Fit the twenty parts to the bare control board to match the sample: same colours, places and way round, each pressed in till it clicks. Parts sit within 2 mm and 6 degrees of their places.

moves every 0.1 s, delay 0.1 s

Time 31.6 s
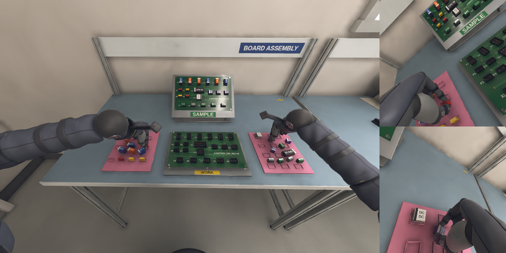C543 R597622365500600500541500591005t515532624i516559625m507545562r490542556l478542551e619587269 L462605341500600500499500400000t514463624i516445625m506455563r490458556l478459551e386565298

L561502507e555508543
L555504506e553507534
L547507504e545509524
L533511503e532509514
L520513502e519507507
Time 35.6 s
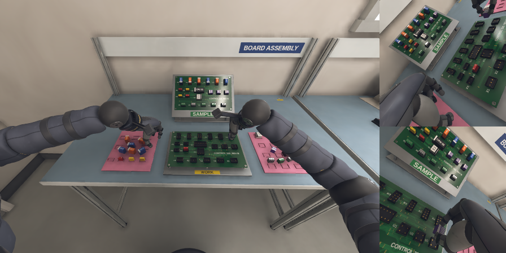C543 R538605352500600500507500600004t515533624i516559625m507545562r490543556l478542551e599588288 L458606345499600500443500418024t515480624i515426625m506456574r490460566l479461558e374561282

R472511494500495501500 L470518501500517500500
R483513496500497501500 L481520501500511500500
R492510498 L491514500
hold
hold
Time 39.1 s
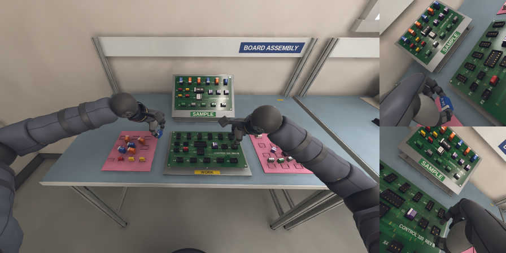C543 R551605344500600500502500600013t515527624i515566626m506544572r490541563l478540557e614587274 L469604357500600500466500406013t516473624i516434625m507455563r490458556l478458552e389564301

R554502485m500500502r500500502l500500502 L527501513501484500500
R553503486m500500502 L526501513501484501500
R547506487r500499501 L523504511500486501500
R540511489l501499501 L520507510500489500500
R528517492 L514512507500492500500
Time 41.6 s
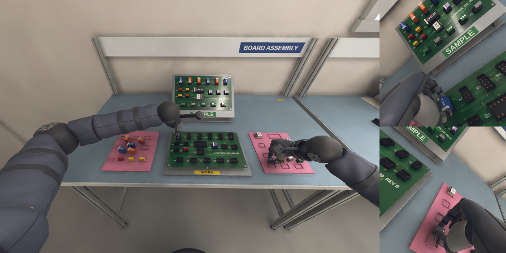C543 R585622335500600500502500600002t515532624i516557625m506544572r490540564l479539558e631583245 L486615366499600500500500400014t515474624i516435625m507455563r490457556l478458551e410570313

R500499499m500500497r500500497 Lt501491498i501509498
R500493499m500500497r500500497l500500497 L500499500t500497499i500503499
R499486500 Lt500501500i500499500
R494478500t501513496m500500497r500500497l500500498 Lt500502500i500498500
R486474499e498495513 L500497500t500503500i500497500
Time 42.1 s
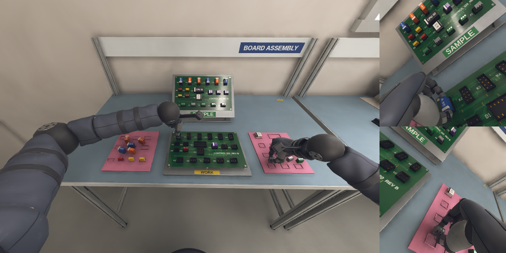C543 R584618335500600500502500600002t515533624i516557626m507544568r491540560l479539554e631582246 L486615366500600500500500400016t515475624i515433625m507455563r490457556l478458551e409570313

R475472499m500500497r499501498l500501498e494499522 L500490499i500497500
R465474499e488505530 L499483499t500497500i500501500m499502512r500503510l501503508
R455481499m500501498l500501499e481511537 L493480498t500495500i500505499m500502511
R448489499t502513496m500501498r500501499l500501499e475513541 L485480496500502500500t500498500i500502500m500500509
R445496499e470514542 L473488492500504500500t500498500i500502500
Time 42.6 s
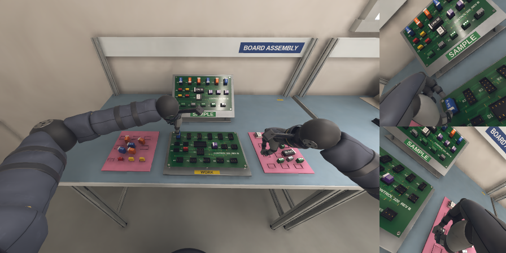C543 R567606334500600500502500600002t515533624i516557626m507545564r490540557l479540552e623585263 L484607366500600500499500400013t515474624i515434625m506457573r490460565l479461559e406566312

R445498499 L461494489500506500500t500494499i500506499m500499499r500500499l500499499
R445499498r500502499l500501500 L451498485499507500500t500499500i500501500m499500500r500500501l500499500
R445500498 L445499482499508500500i500498500m500500501r500500501
R445500498 L442499481500509500500l500500501
R446500498500499500500 L442500482500509500500
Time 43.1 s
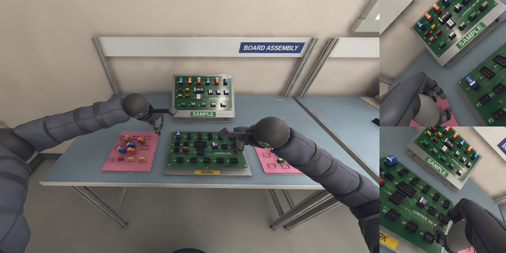C543 R540605333500600500502500600003t515533624i516557626m507545563r490543556l478541551e608590279 L463605359499600500489500401010t515472624i516435625m506456574r490460566l479461559e388564299

R446501498 L442501482499509500500
R447502498e455500525 L443503482499508500500
R452504498 L449507484500507500500
R460506499e469496515 L457511487500506500500
R472511499e483492511 L470517491500505500500
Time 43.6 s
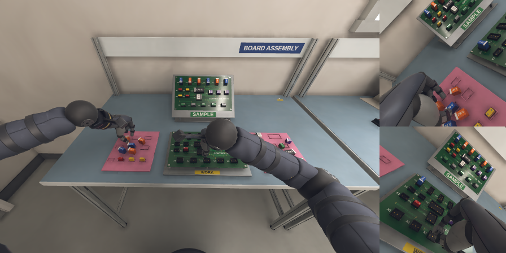C543 R510606332500600499501501600003t515533624i516557626m507545563r490543556l478542551e581592295 L431607349499600500472500404013t515473624i516434625m507456575r490460566l479461560e367557266

R484513500e494491507 L481520494500503500500
R493509500e499495503 L492514497
R498503500 L498505500
hold
hold
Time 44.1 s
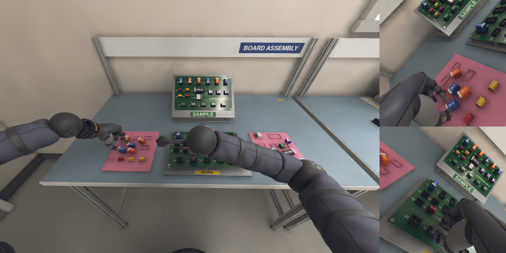C543 R503611332500600500501500600003t515533624i516557626m507545563r490543556l478542551e579589297 L423614346499600500469500405013t515473624i516434625m507456575r490460566l479461560e365556261

R501506501500501500500 L501508499
R501511502500502500500 L501517499
R501512501 L501518500
R501509500 L501514500t500497500i500502500
R500508500 L500508500500499500500t500496500i500503500
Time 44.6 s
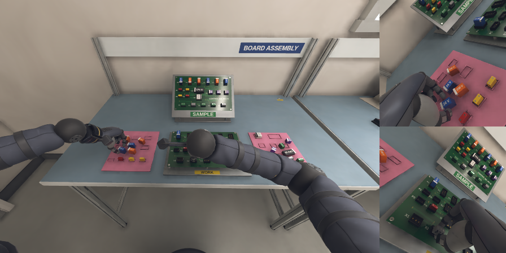C543 R503615332500600499503501600003t515533624i516557626m507545563r490543556l478542551e579591296 L424620346499600500469500405012t515472624i516434625m507456575r490460566l479461560e365558262

R500507500 L500503500
R500505500 L500501500t500497500i500503500
R500503500 Lt500497500i500503500
R500500500 Li500503500
R500498500 Lt500497500i500504500
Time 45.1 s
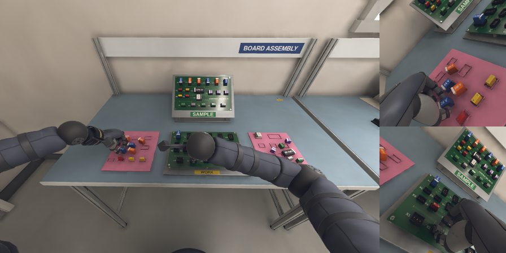C543 R503616333500600500503500600003t515533624i516557626m507545563r490543556l478542551e579592296 L424621346499600500469500405005t516467624i516438625m507456575r490460566l479461560e365558263

R500498500 Lt499502500i500504500
R500498500 Lt500498499i500502499m500500499
Lt500493498i501506498m500500497r500500498l500500498
Lt501487496i501509496r500500497l501500497
Rt502510497i502491497 L500498499i502510497m500500497r500500497
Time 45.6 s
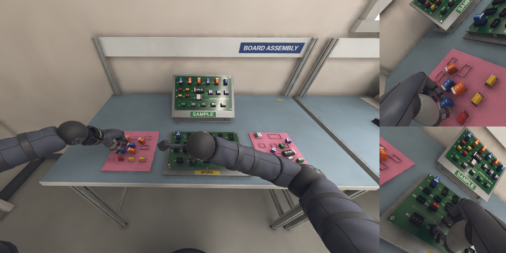C543 R503616332500600499503501600003t515533624i516557626m507545563r490543556l478542551e579592296 L424621346499600500469500405003t515466624i516441625m507456572r490460565l479461558e365558262

R500499500t500503499i500497499 L500493499t501488497m500500497r500500497l501499497
Rt500499500i500501500 L502486500t501489497m500500497r500500497
Rt500498500i499502500 L507479501500502500500m500500497r500500497l500500498
R501497500t500497500i500503500 L514474502500505500500i501511496m500500497r500500497l500500498
R501490500t500496500i499504500 L526472504500508500500
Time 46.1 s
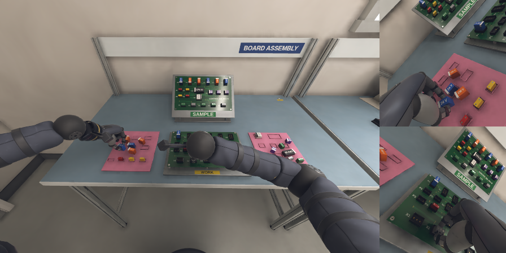C543 R503615333500600500503500600007t515530624i516559626m507545563r490543556l478542551e579592296 L427613347499600500466500406002t515465624i516440625m507456568r490460560l479460554e366557263

R502483500t500497500i499505500m500500501r500500501l500500501 L538473505500511500500m500500497r500499497l500499498
R506480501500502500500t500490500i499512500m500498504r500500503l500499504e502488506 L549480507500514500500e514504536
R515481501500505500500t500483500i500519500m500499507r500499503l500499503e509481506 L555489508499516500500m500500497l500499498
R528486503500510500500t500482500i500520500m500500505r500498506l501498505e523473504 L558495509499517500500r500499499
R541492505500514500500m500500506r500499504l500500503e534468499 L558499508500517500500
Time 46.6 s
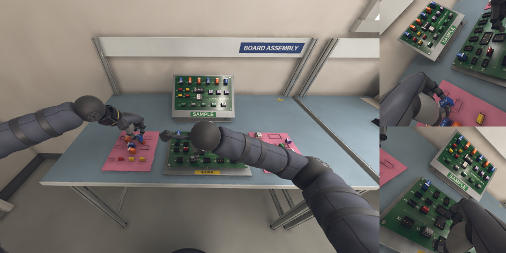C543 R508606333500600500508500600028t515516625i515576626m507544568r490542559l478541554e581586298 L449604350499600500446499416002t515465624i516440625m507456564r490459557l478459552e372559278

R552496506500518500500t500495500m500500505r500500504l500500503e541461494 L558500507501517499500
R558497506500521500500r500500502l500500502e544457489 L558500508501517499500m500499499r499499499
R561498507500522500500r500500502e542461484 L558500508500516500500
R562499507499522500500e538477479 L558500508500516500500
R562500507499522500500r500499501l501500501e531492477 L558500508500517500500
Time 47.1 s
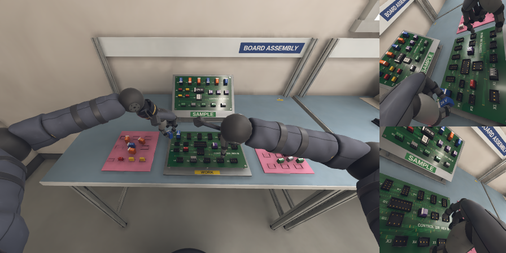C543 R537605337500600501543500590041t515508625i515585626m507544574r490541564l478540558e602566294 L481604355499600500422499437003t515465624i516440625m507455563r490458556l478459551e389563301

R562500507500522499500r500499501e528497476 L558499508500517499500
R561500507500522499500r500499501l501499501e526498476 L557499507501517499500
R561500507500522500500e522498477 L557500507501517499500
R561500507500521500500e519498478 L557500508500516500500
R562500507500521499500e517498479 L558500508500516500500
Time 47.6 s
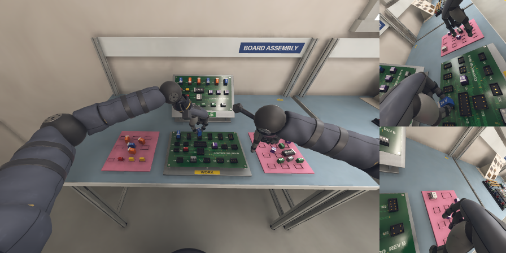C543 R574605341499600500578500562041t515508625i515585626m507544574r490540566l479539560e620564278 L515604360499600500405499468003t515465624i516440625m507455563r490458556l478459551e422565319

R562501506500522499500e514497482 L558500508501517499500
R560503506500522500500e512497484 L556501508501517499500
R553506506500519500500 L550504507500515499500
R545510505500516499500 L543506506500512499500
R532517504500512499500 L530512504501508500500
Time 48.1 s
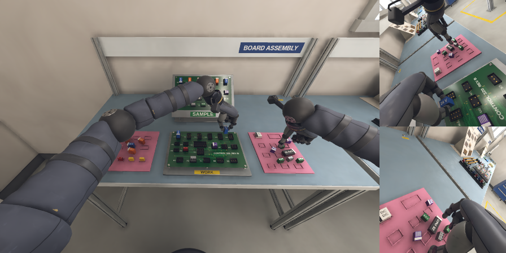C543 R604608345500600500595501530041t515508625i515585626m507544574r490540566l479539560e625563271 L543606364500600499400500496003t515465624i516440625m507455563r490458556l478459551e455565321

R520520502500507499500 L518513502501505500500
R508513501500503499500 L507509502
R501504500
L499500500
hold
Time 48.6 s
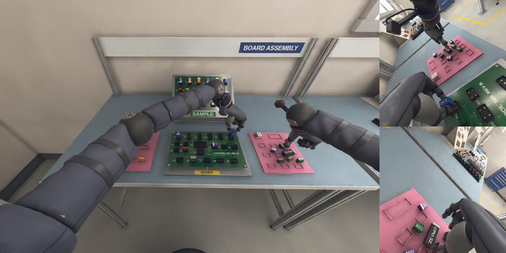C543 R609614345500600500597500523041t515508625i515585626m507544574r490540566l479539560e626565270 L548610365500600500400500501003t515465624i516440625m507455563r490458556l478459551e462566320

R500501500 L500501500
R500509500 L500506501500499500500
R499518499 L499511502500497500500
R499520500 L499512501
R499516500t500503500i500497500 L499509500
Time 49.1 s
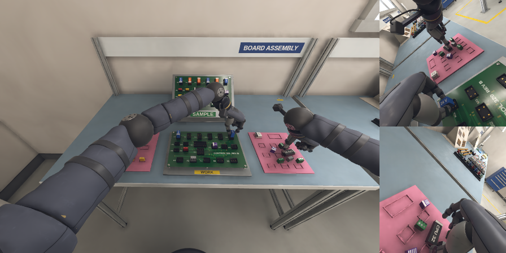C543 R609620345500600500597500523041t515508625i515585626m507544574r490540566l479539560e625568270 L548613365500600500400500498003t515465624i516440625m507455563r490458556l478459551e462568320

R499510500t500504500 L499507500
Ri500496500 L500507500
R500501500t500503500i500496500
Rt500503500i500496500
Rt500503500i500495500 L500500500
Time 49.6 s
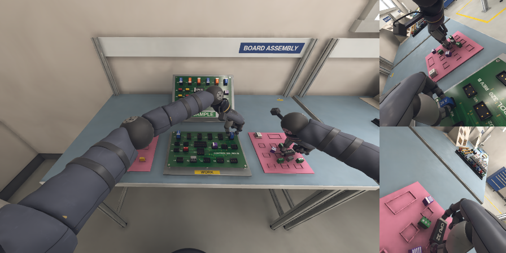C543 R609622345500600500597500523034t515513625i515580626m507544574r490540566l479539560e625569270 L548616366500600500400500498003t515466624i516441625m507455563r490458556l478459551e462569320

R500500500t500504500i500495500 L500497500
Rt501500500i500498500 L500497500
Rt501505499i501494499m500500499r500500499l500500499
Rt501511499i501489498m500500497r500500497l500500497
Rt500513499i501487498l501500497
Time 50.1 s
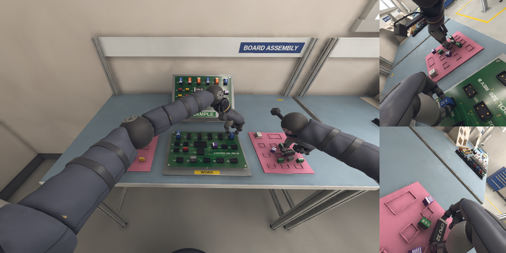C543 R609622345500600500597500523031t515514624i515577625m507544573r490540565l479539558e625569270 L548615365500600500400500498003t515466624i516441625m507455563r490458556l478459551e462569319

R500498499m500500497r500500497 Lt501491498i501507498r500499500
R500493499t501514498i502486498m500500497r500500497l501501497 L500499499t500497499i500502499
R499486500m500500497 Lt500501500i500499500r500501500
R495479500500497500500t501514498m500500497r500500497l500500498e502490500 Lt500502500i500498500r500501500
R491474500500493500500i501486498m500500497r500500497l500500498e503487499 L500496500t500502500i500498500
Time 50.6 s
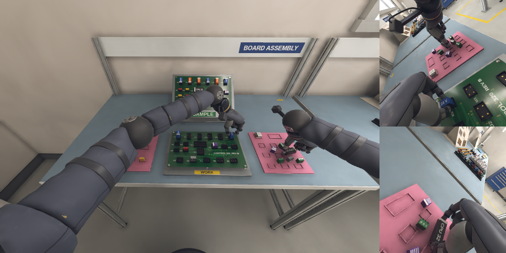C543 R608617345500600500597500525030t515515624i516577625m507544568r491540560l479540554e625567270 L548615365500600500400500498006t515468624i516439625m507455563r490458556l478459551e462569320

R483472501500486500500e503486499 L499489500
R475473502500479500500m500500497r499501498l500501498e503489498 L498483499t500503500i500497500
R468481503500473500500 L494480499t500511500i499490500m500502503r500500503l500500503
R464489503500470501500 L487481498500501500500i499490500m500503505r500501504l500501503
R463495503500468501500m500501498r500501499l500501499 L475487496500502500500m499501509r500501507l501502506
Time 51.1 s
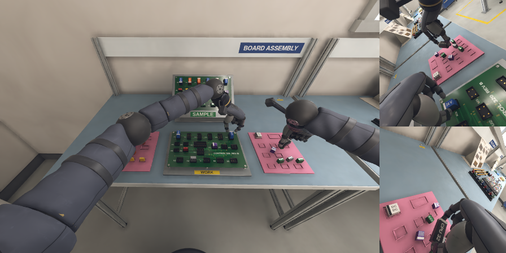C543 R594606346500600500579500562030t515515624i515577625m507544564r490540557l479540552e627562269 L545607365500600501400500499018t515477624i515430625m507457565r490459559l478459553e458566321

R462498503500467500500 L465493494500502500500t500503500i500497500m499500506e461499505
R462500503500468500500 L456497493500503500500m500499506r500500504l500500503
R461500503500468501500r500502499 L450499492499504500500m500500502r500500502l500500502
R462500503500468501500e499498502 L447500491499504500500m500500502r500500502
R463500503500468500500e498497504 L447500491499504500500
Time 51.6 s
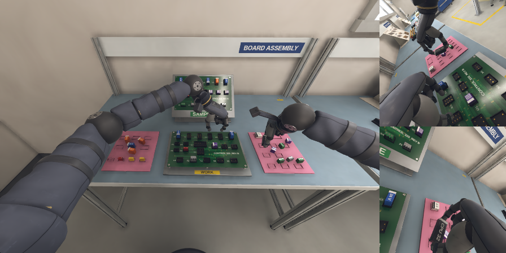C543 R574605348500600499529500596031t515515624i515577625m507545562r490543556l478541551e626562269 L522605361500600501400500504023t515480624i515427625m506457573r490460565l479461559e433567321

R462499504500468501500 L447500491500504500500l500500501
R462500503500468501500 L447501491499504500500
R463500503500468501500 L447500491499504500500
R462500503500468501500 L447500491499505501500e459499483
R463500504501468501500 L447500492500504501500e461497482
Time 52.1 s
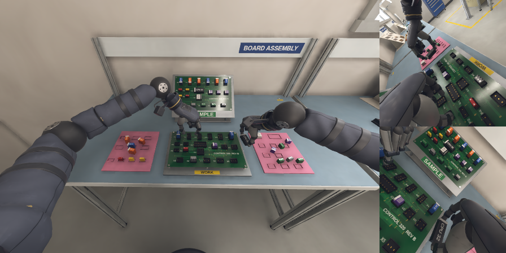C543 R553605350500600499470501595031t515515624i515577625m507545562r490543556l478541551e623563275 L494605356500600501401500512023t515480624i515427625m506457574r490459566l478461560e409569313

R463500503501467500500 L447500492499504500500e463500479
R462500503500468500500 L448500491499504500500e466500478
R462500503500468500500 L448501491499504500500e467496477
R463500503500468501500 L447500491500504500500e469496476
R463500504500468501500 L447500491500504500500e472496476
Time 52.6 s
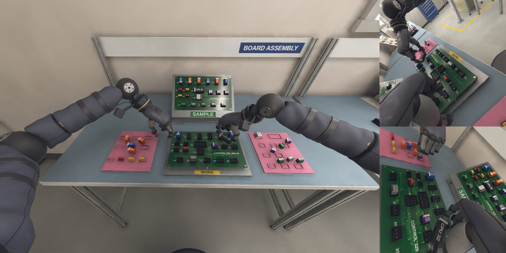C543 R533605351500600500421500561031t515515624i515577625m507545562r490543556l478541551e613564286 L465605351501600501402500519023t515480624i515427625m506457574r490459566l478461560e390568300

R463500503500467500500 L448501491499504501500
R463502503500468500500 L449503492499504501500
R467504503501472501500 L454507493499504500500
R472507502501476501500 L461511494500503500500
R481511501500482500500 L473518495500502501500
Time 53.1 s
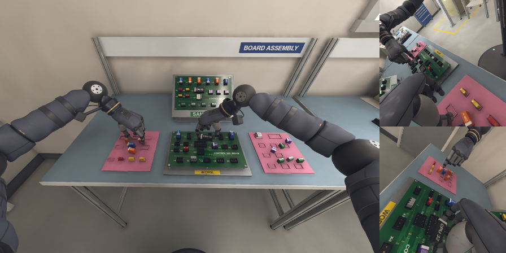C543 R514607353500600500401500511031t515515624i515577625m507545562r490543556l478541551e595568298 L440608346501600501403500525023t515480624i515427625m506457574r490459566l478461560e379567288

R488513501500489500500 L483520496
R495509501 L492514498
R499503500501499500500 L498505500500500500500
hold
hold
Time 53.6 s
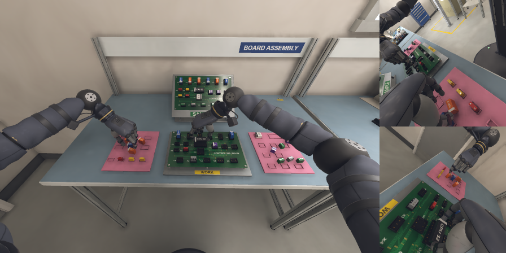C543 R511611353500600500400500501031t515515624i515577625m507545562r490543556l478541551e590570300 L435613345500600501404500526023t515480624i515427625m506457574r490459566l478461560e377568285

hold
hold
R500506500499499501500e500499500 L500508501500499500500
R499511500499498502500e498504500 L500516501500497500500
R499512501 L500518501
R499509501500499501500 L500515500t500496500i500503500
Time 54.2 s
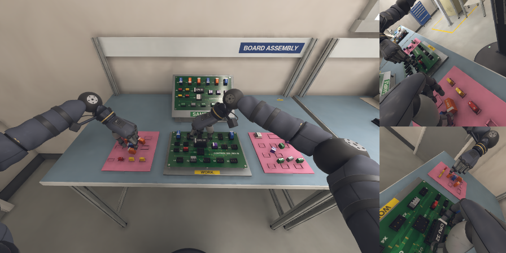C543 R511614353498600499400498499031t515515624i515577625m507545562r490543556l478541551e590571300 L435618346500600500403500524023t515480624i515427625m506457574r490459566l478461560e377570285

R500508500 L500509500t500495500i500504500
R500508499 Lt500495500
R500506500 Lt500496500i500504500
Lt500496500
R500502500 L500501501t500496500i500504500
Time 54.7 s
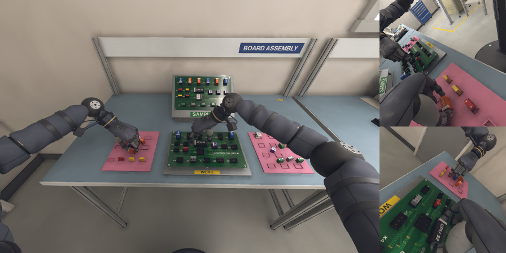C543 R510616353497600500400497499031t516514624i515576625m507545562r490543556l478541551e589573300 L435621346500600501403500524015t515474624i515431625m506457574r490459566l478461560e378570285

R500499500 Lt500501500i500499500
R500499500 Lt500496499i500504499r500500499l501500499
L500500500t501491498i501509498m500500497r500500497l501500497
Rt499514498 Lt501488497i502512497
Lm500500497r500500497l501500497
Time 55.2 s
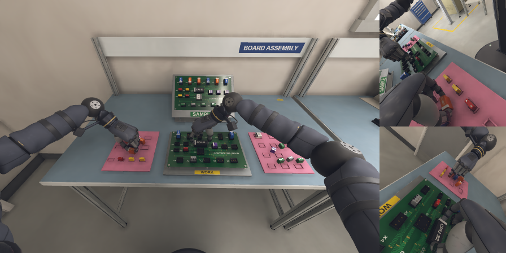C543 R511616353498600499400498499031t516514624i515576626m507545562r490543556l478541551e589572300 L435621346500600500403500524012t515472624i515432625m506457572r490459564l479461558e378570285

Lt501488497i501512497m500500497r500500497l501500498
R500499501 Lm500500497l500500498
Lm500500497r500500497l500500498
R500498500 Lm500500497l500500498
Lm500500497r500499497l500499498
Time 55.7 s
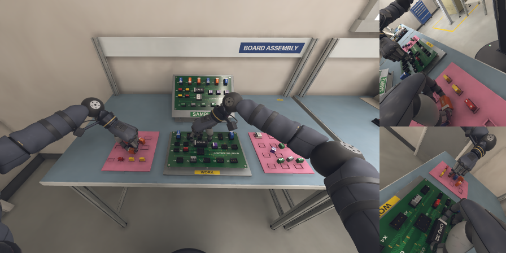C543 R511616353498600499400498499031t516514624i515576626m507545562r490543556l478541551e589572300 L435621346500600501403500524012t515472624i515433625m506457567r490460560l479461554e378570285

hold
Lm500499498r500499498l500499498
R500499500t499511499i501490499 L500498500
R500500500t499504500i500497500 L500493500
R500501500t500499500i500501500 L501486500m500499498r499499499l500499499
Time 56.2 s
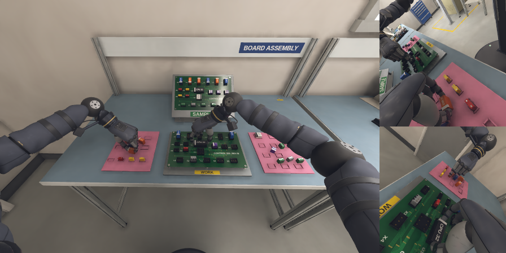C543 R511616353498600499400498499032t516514624i515577626m507545562r490543556l478541551e590572299 L435620346500600500403500524012t515472624i515433625m506456564r490459557l478459551e378570285

R500500500t500498500i500502500 L504479501500497500500
R500498500t500497500i500503500 L508475502500493500500
R500491500t500496500i500504500 L514472504500488500500e499489502
R501483500t499505500i500495500m499499512r500497510l501498509 L521473506500483500500
R507479500t499513500i500488500 L528480508500478500500
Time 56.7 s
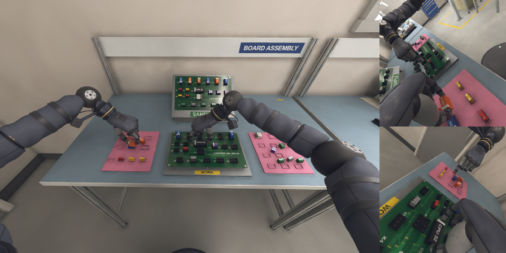C543 R511612353497600500400497499036t516511625i515580626m506544565r490542558l479540553e590571300 L441607348500600501400500507013t515472624i515433625m506455562r490458556l478458551e377566286

R515481499500499499500i500488500 L532489509500475500500
R529485500t500511500m500500503 L533496509500474500500
R542491500500498500500t500502499i500494499 L533499509500473500500
R553496501500498500500t501506498i501489497m500500498r500501498l500500498e528497484 L534500509500472500500
R560498501500497500500t500500499i500498500m500501500r500501500l500500499e528496483 L534500510500473500500
